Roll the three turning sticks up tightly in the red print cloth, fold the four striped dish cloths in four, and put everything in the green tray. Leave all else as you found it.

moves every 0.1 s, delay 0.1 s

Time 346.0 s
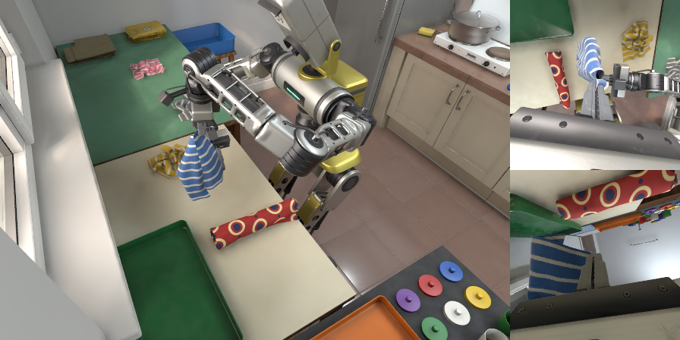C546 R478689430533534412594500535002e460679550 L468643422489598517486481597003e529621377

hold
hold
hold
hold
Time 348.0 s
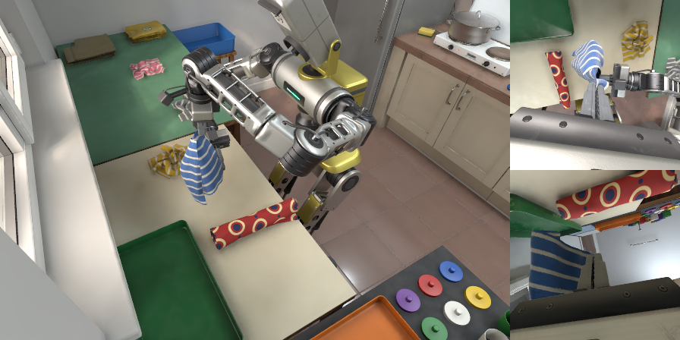C546 R478689430533534412594500535002e460679550 L468643422489598517486481597003e529621377

hold
hold
hold
hold
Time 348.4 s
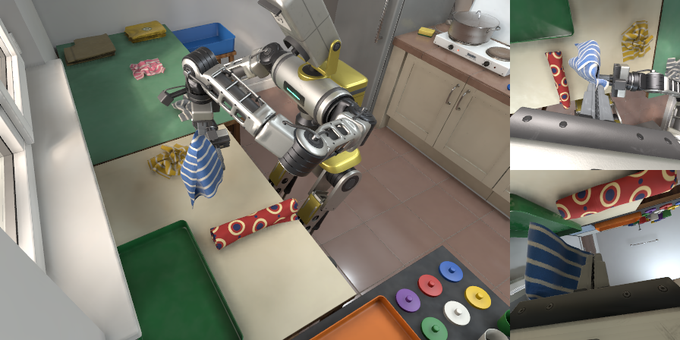C546 R478689430533534412594500535002e460679550 L468643422489598517486481597003e529621377

hold
hold
hold
hold
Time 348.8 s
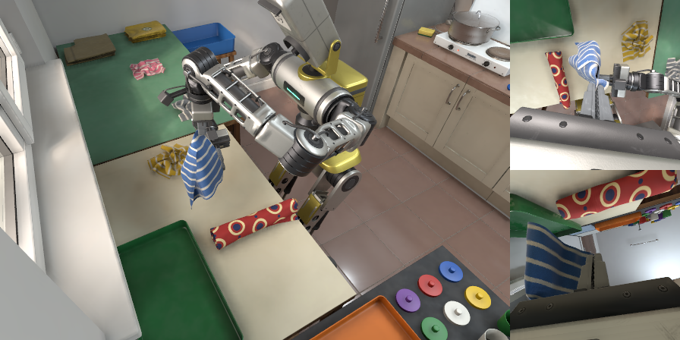C546 R478689430533534412594500535002e460679550 L468643422489598517486481597003e529621377

hold
hold
R500500500501500501500 L500500500500492499500
R499500501503499502500 L500500500500485498500e502493501
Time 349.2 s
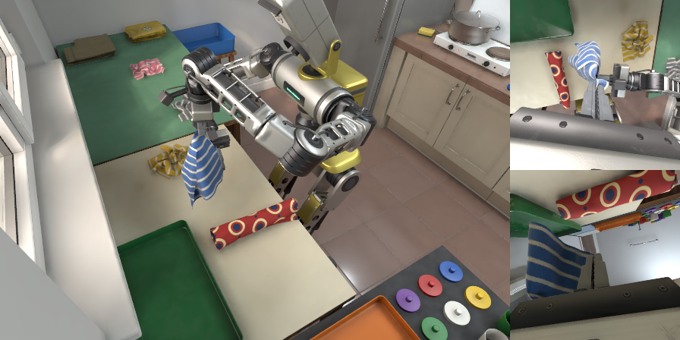C546 R478689430533535412594500535002e460679550 L468643422488598517481481596003e529620377

R499500502504499502500 L500500500500482497500
R499499502505499501500 L501500499500481497500
R498499503505499501500 L501500499500481497500
R497499504504500502500 L502500499499481498500
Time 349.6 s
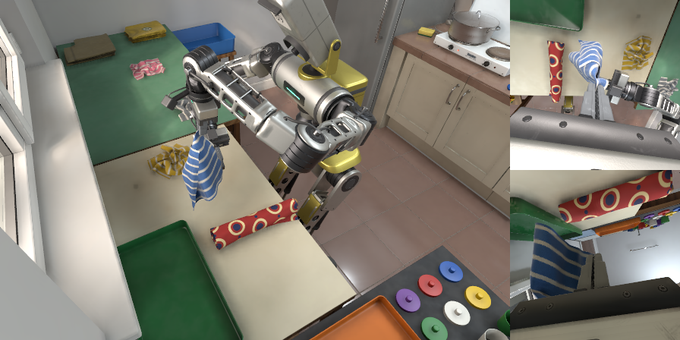C546 R478688431534542415593500537002e459676549 L469643421488598514455483588003e530618377

R497499505504500502500 L502500500499481498500
R498498506504499502500 L502500500500481497500
R497498506504499502500 L502500499500482497500e502494502
R496498507504499502500 L502500499500482497500
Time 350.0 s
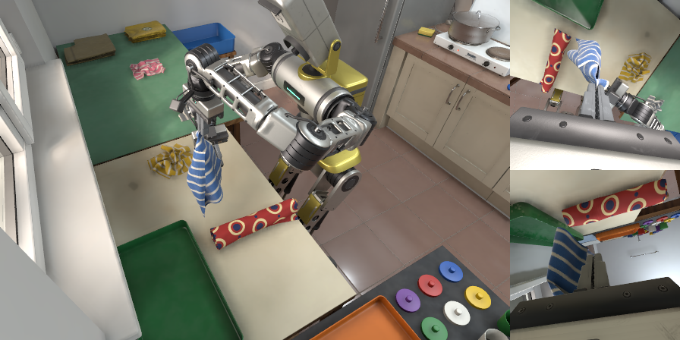C546 R476688433533547418593500537002e458673549 L469643421489599510432485572003e531616378

R496497507504499501500 L503500500500481497500
R496498507504499501500 L503500500500481497500
R496498507504499502500e497489502 L503500499500481498500
R496498507504499502500 L503501499500482498500
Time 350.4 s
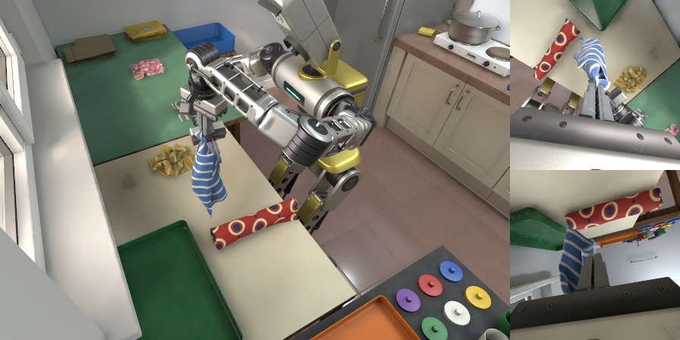C546 R475687436533553422592500539002e457670550 L471643421490599507414488550003e531614378

R496497508505499502500 L503501499500482497500
R496497508505500502500 L503500500500481497500e501494503
R496497507504500502500 L503500500500481497500
R496498507504499502500 L504500500500482498500
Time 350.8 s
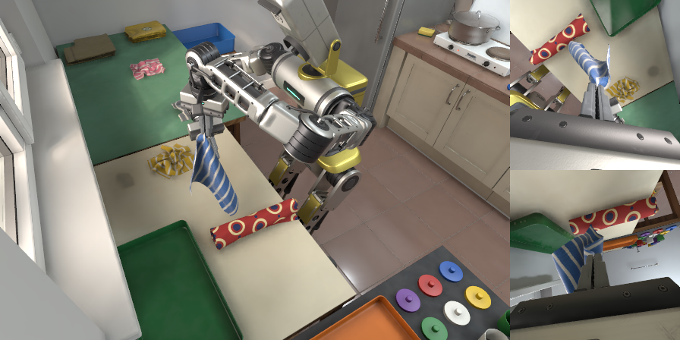C546 R473686440532559426592500539002e456667551 L472643421493600505403492524003e532612379

R496498507505499502500 L503501500500482498500
R496497508506499502500 L503501500500481498500
R497497508506499503500 L505501501500481498500e504494501
R497497509506499503500 L506502501500481499500e505493500
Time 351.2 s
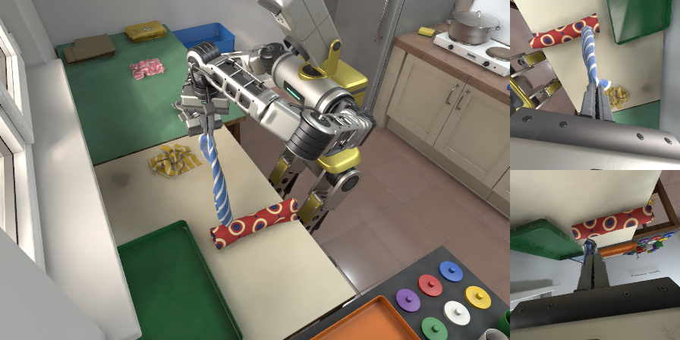C546 R471685443531566431591500541002e455664551 L474644421495600503400495497003e533611379

R499497510507499503500 L506503501500481499500
R499497510507499504500 L507503501500481499500
R500497511507499504500 L508504502500481499500
R500496512507499503500 L509505502500481499500
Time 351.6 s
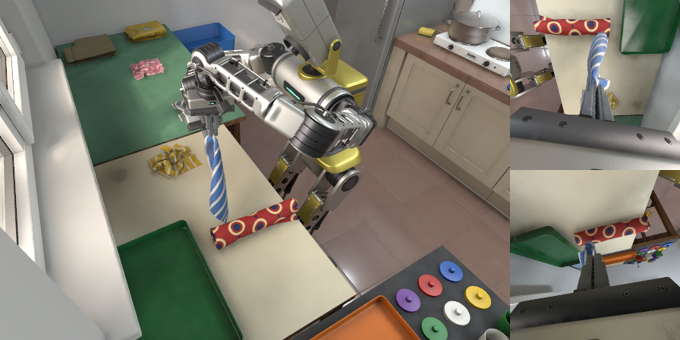C546 R471683447528574439591501542002e454660551 L477645421495600501405496469003e535609378

R501496512507499503500 L509505503500481498500
R501496512507499503500 L510505503500482498500
R501496513507499503500 L510506503500482499500e507495499
R502496514507499503500 L511507503500481499500e508494499
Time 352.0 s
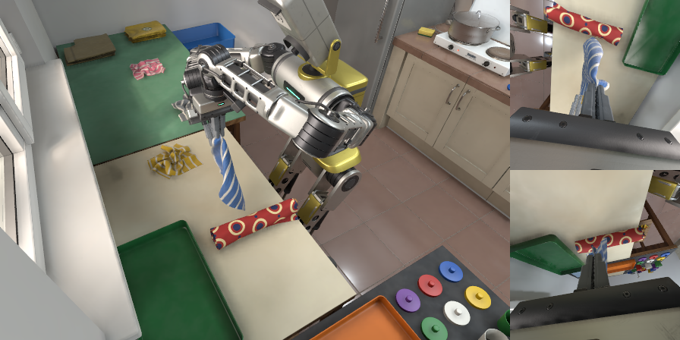C546 R471681453525581447590500543002e453656551 L481648423497600500417498444003e537608378

R503496513507499503500 L511506504500481499500
R503495513507499504500 L511507505500481499500
R503495513507499504500 L511507505500481499500
R504495513507499503500 L512507505500481498500
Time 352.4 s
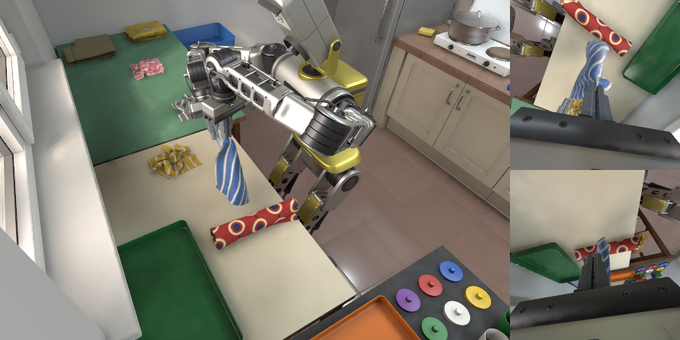C546 R473679459521587456590501544002e453652551 L486651424498600499436499423003e539606377

R504496512507500503500 L512507506500481498500
R505496512507499503500 L511508506501481499500
R506495512508498502500 L512508507500482498500e505494501
R508494513509498500500 L514509508500482496500
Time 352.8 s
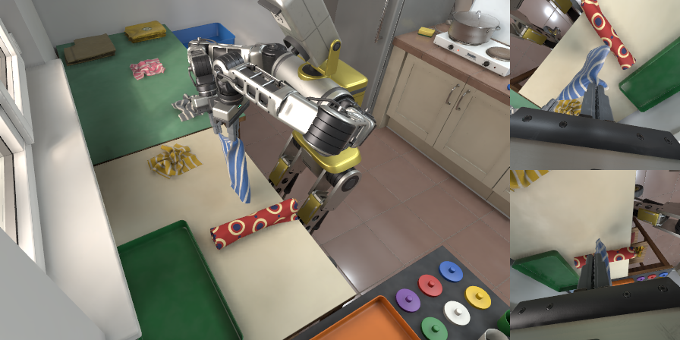C546 R475677464518592466589499546002e452649550 L491654427501600500459500409003e541605377

R511493515509499499500 L517511511500482495500
R514493517509498499500 L519513511500482495500
R515492518509498500500 L521514513500481495500
R517492519509498500500 L521515513501481495500
